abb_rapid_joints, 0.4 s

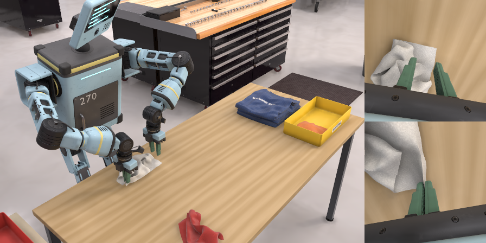R joints 95 26 -114 101 -101 65 -14, 403 -109 38, -1 -1 -100, 100 4 -1, 3. L joints 107 23 -124 111 83 -59 -2, 374 103 72, 1 1 -100, 100 0 1, 33. Torso joints 504. Base. Camera 1522 -909 1138, -59 62 -51, 73 68 -2
T_ROB_R: MoveAbsJ [94.8,25.7,-114.3,101.0,-100.6,65.4,-13.6], vmax, fine, tool0;
T_ROB_R: g_MoveTo 2.7;
T_ROB_L: MoveAbsJ [106.5,23.4,-123.5,110.7,82.9,-59.4,-2.0], vmax, fine, tool0;
T_ROB_L: g_MoveTo 32.6;
Set_torso [504.3];
Set_base [0.0,0.0,0.0];

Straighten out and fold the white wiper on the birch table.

T_ROB_R: g_MoveTo 4.2;
T_ROB_L: MoveAbsJ [101.5,22.9,-125.3,107.4,78.6,-56.6,-2.1], vmax, fine, tool0;
T_ROB_L: g_MoveTo 29.6;
Set_base [0.0,0.1,0.0];
